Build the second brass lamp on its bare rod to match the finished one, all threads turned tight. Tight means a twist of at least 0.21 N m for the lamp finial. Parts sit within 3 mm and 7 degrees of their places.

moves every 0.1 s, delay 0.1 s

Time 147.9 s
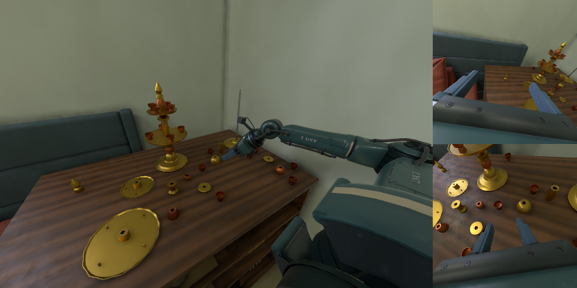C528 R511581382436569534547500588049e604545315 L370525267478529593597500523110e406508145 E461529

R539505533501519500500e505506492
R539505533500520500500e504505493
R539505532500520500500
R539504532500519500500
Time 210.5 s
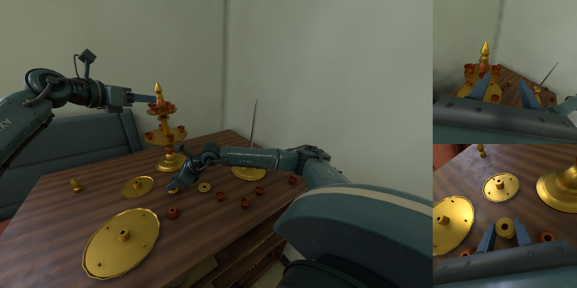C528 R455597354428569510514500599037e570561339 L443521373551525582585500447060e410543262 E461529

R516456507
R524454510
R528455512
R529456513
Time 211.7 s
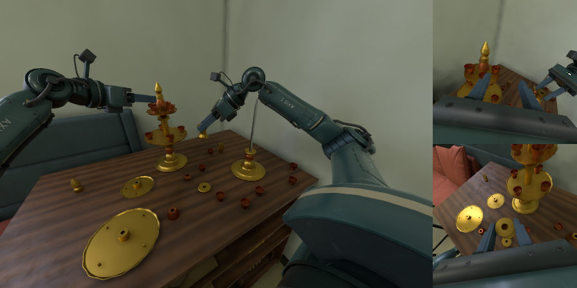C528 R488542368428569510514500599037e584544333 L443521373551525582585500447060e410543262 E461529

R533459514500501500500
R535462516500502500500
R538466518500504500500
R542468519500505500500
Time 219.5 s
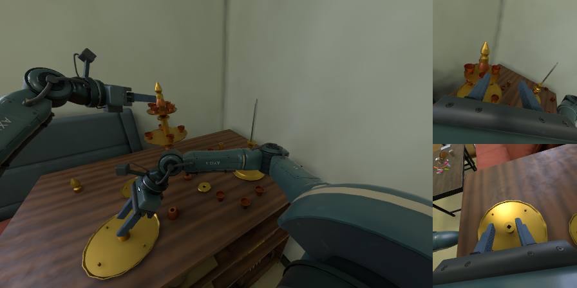C528 R435593310437568462449500586044e543563344 L443520373551525582585500447060e410543262 E461529

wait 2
R501500500
R500501500
R497505500
R494511499
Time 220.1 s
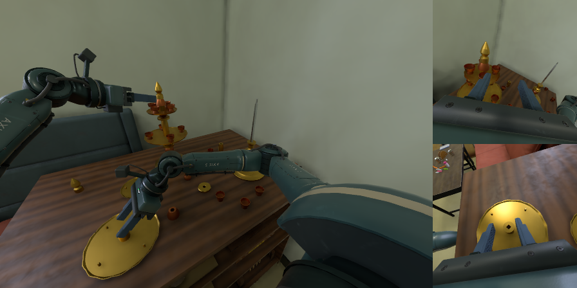C528 R435593310437568463449500586044e543563344 L443520373551525582585500447060e410543262 E461529

R493518499
R495522499
R498518500
R500512500
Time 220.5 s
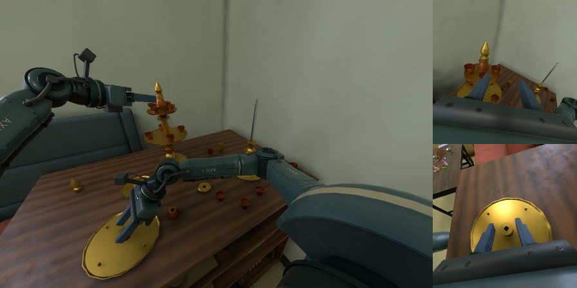C528 R432600309437568463449500586044e541566343 L443520373551525582585500447060e410543262 E461529

R500506500
hold
hold
R500500500500500500460
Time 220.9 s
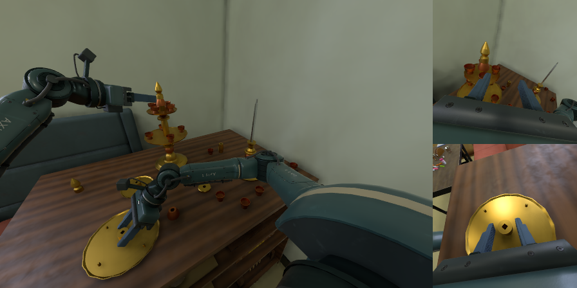C528 R432604309437568463449500586044e541568342 L443520373551525582585500447060e410543262 E461529

R500500500500500500460
R500500500500500500460
R500500500500500500466
hold
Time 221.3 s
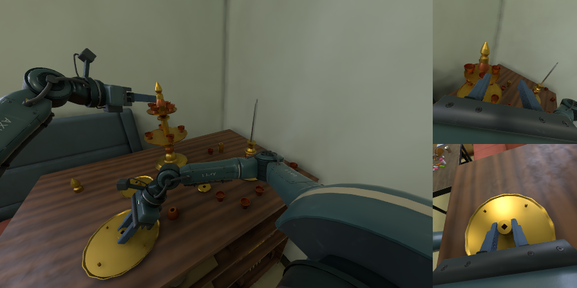C528 R432604309437568463449500586028e541568342 L443520373551525582585500447060e410543262 E461529

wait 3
R500494500
R501487500
R501477501500501500500
R504470503
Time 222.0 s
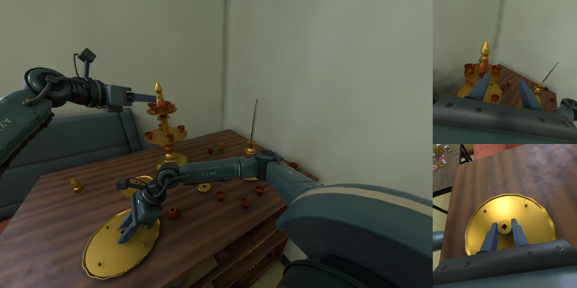C528 R432602309438569463449501586028e541567342 L443521373551525582585500447060e410543262 E461529

R511465506500503501500
R519463509500504501500
R526464512500506501500
R530463515500507501500e534479500
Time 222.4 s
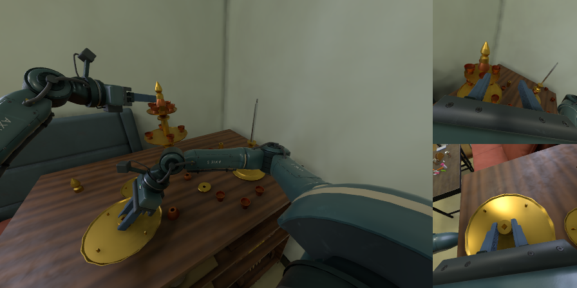C528 R437589311436569465453500588028e545561344 L443520373551525582585500447060e410543262 E461529

R534462516500508501500e538479497
R536460517500508501500e540478495
R537460517499508500500
R536460517499508500500
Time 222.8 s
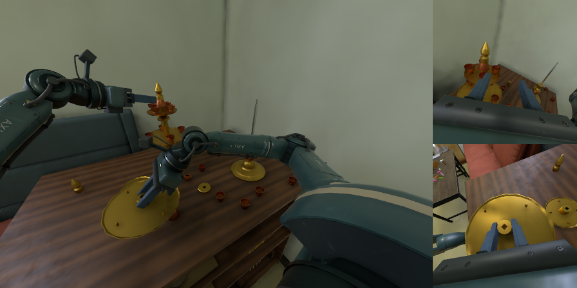C528 R451574318432569473463500593028e561553343 L443521373551525582585500447060e410543262 E461529

R536459518500509501500
R536460517501509501500
R537459518500509501500
R537459518500509500500
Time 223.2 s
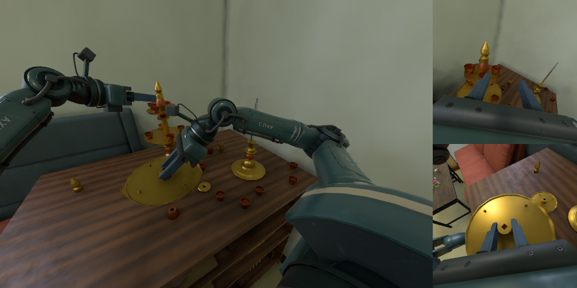C528 R466558325430569482475500597028e576545338 L443520373551525582585500447060e410543262 E461529

R537459518500509501500
R536460518500508501500
R536460518500508501500e520490485
R536460518500509501500
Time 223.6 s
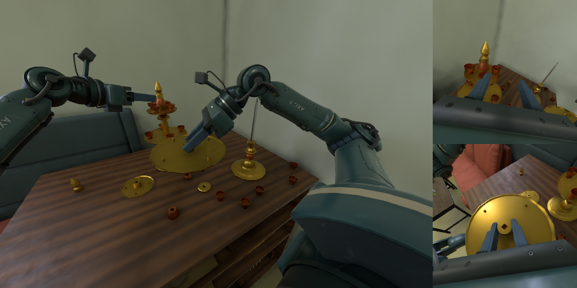C528 R482541332428569490487500599028e587541332 L443520373551525582585500447060e410543262 E461529

R537460520500509501500
R538462522500508500500
R538465527500508501500
R537468530500509501500
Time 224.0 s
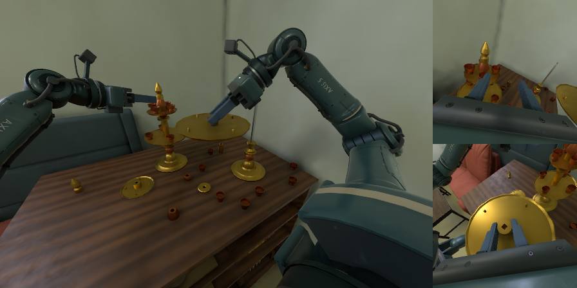C528 R498527340428569499499500600028e592539327 L443521373551525582585500447060e410543262 E461529

R537473535500508501500
R536477539500507501500
R534483543500507501500
R532487546500506500500
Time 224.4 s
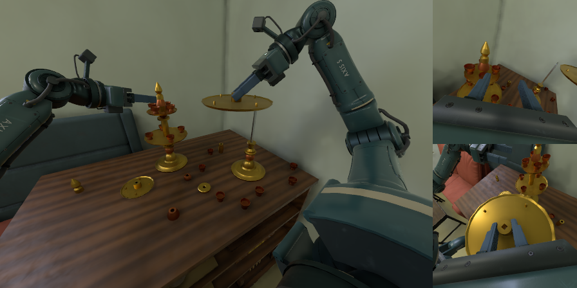C528 R513516354428569507510500600028e592538327 L443521373551525582585500447060e410543262 E461529

R531491547500506500500
R530493547500505501500
R527495544500505501500
R523495539501504500500e487490508
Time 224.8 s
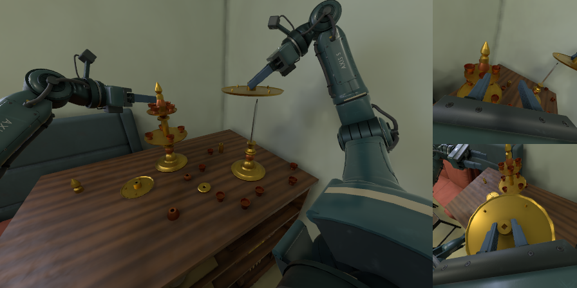C528 R527512374428569513518500598028e588536330 L443521373551525582585500447060e410543262 E461529

R518499531501504500500
R513503522
R507507512
R503506505500501500500
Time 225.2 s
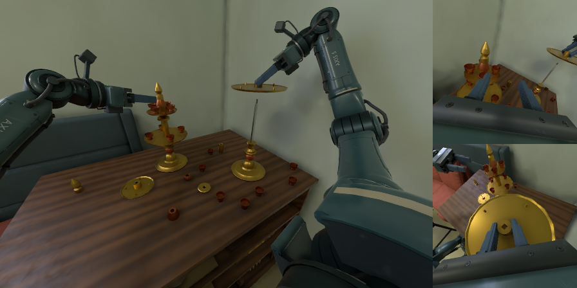C528 R534512387429569516523500597028e584534332 L443521373551525582585500447060e410543262 E461529

R501503501
hold
hold
hold
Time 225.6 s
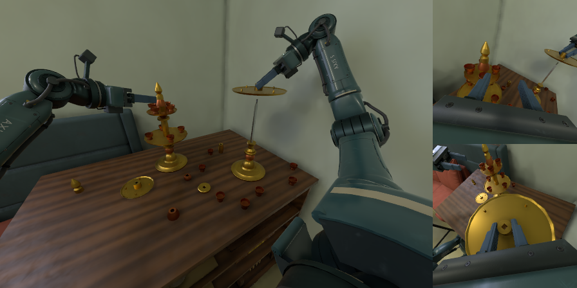C528 R535515389429569517523500597028e585534332 L443521373551525582585500447060e410543262 E461529

hold
hold
R500497498
hold
R500497499
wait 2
R500502499
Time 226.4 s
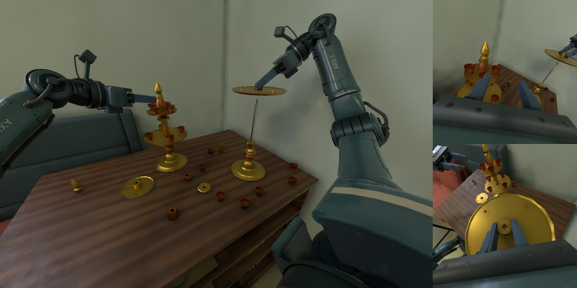C528 R535514388429569517523500597028e585534332 L443521373551525582585500447060e410543262 E461529

R500508499
R501511499
R501511499
R501509499500499500500
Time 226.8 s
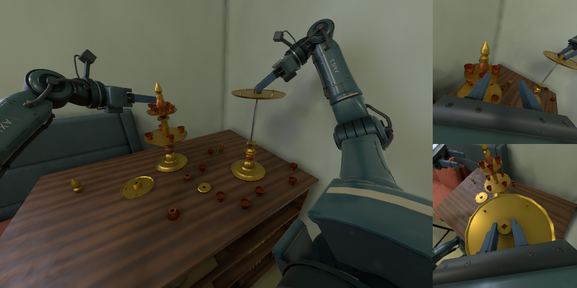C528 R535518388429569517523500597028e588536330 L443521373551525582585500447060e410543262 E461529

R501508499
R500506500
R500507499
R501507499
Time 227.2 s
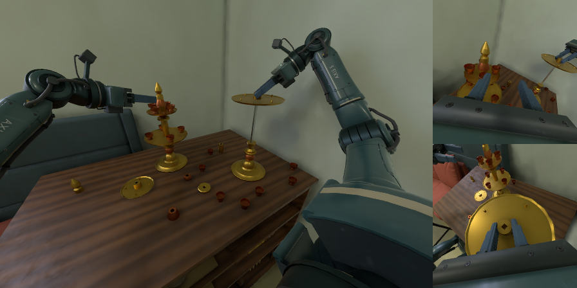C528 R535522388429569516523500597028e590538329 L443521373551525582585500447060e410543262 E461529

R501507499
R501506499
R500507499
R501511499
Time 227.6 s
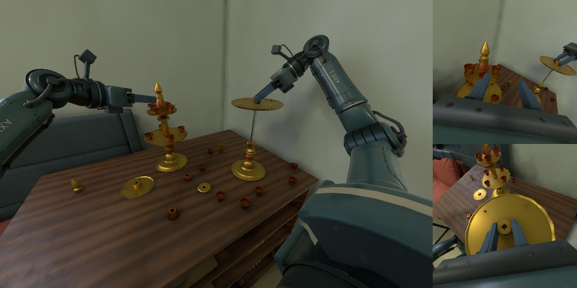C528 R535527389429569516523500597028e593539327 L443521373551525582585500447060e410543262 E461529

R501517499
R501529500
R501539500
R501546500
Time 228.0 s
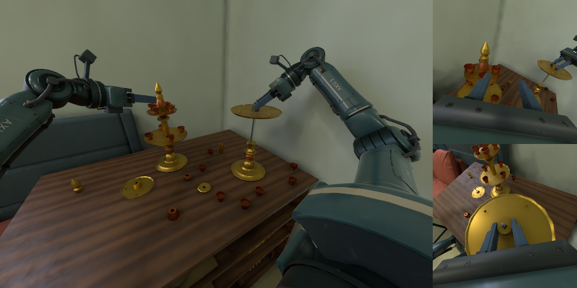C528 R535535389429569516522500597028e597540322 L443521373551525582585500447060e410543262 E461529

R501547500
R501542500
R501536500
R501526499e505501494
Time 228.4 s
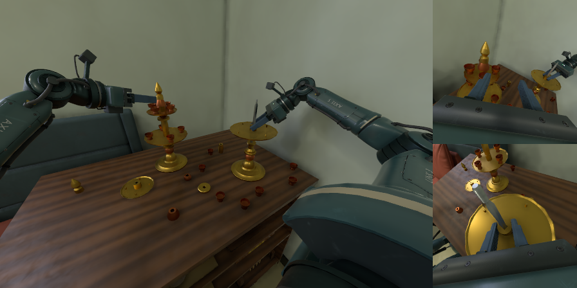C528 R535555389429569516522500597028e604539314 L443521373551525582585500447060e410543262 E461529

R501519499e503503496
R501512500
R501508499
hold
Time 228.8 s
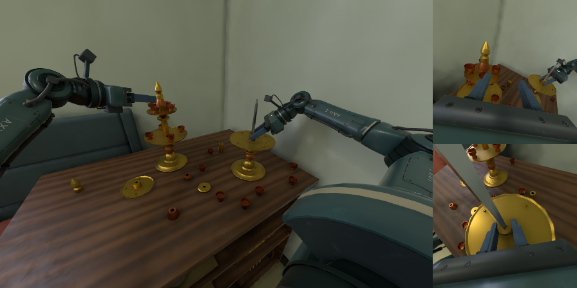C528 R535565389429569516522500597028e605540312 L443521373551525582585500447060e410543262 E461529

hold
hold
R500500500500500500512
R500499500
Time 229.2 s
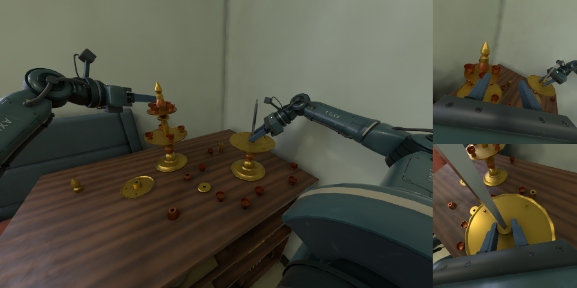C528 R535566389429569516522500597028e605540312 L443521373551525582585500447060e410543262 E461529

R502495499
R506490498
R513485497
R520482495
